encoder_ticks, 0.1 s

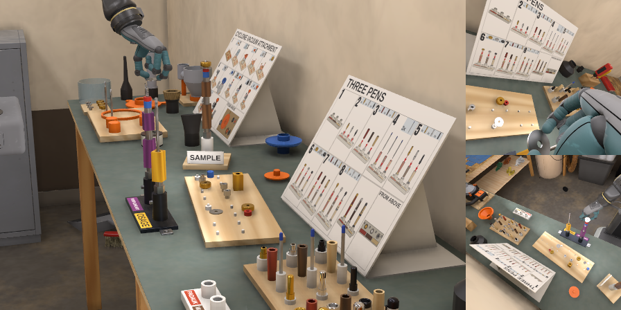R joints 13 11 -26 107 -12 27 27, 430 -299 1049, 0 0 -100, 58 -82 0, 14, tips 15 20 91, 14 56 92, 6 37 53. Torso joints 578. Base. Camera 132 -1833 1339, 28 92 -28, 96 -29 -1
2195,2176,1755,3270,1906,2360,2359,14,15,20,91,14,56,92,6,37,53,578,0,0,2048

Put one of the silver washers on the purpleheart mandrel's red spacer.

2218,2151,1752,3293,1919,2357,2319,0,14,25,89,15,51,90,6,37,53,578,0,0,2048
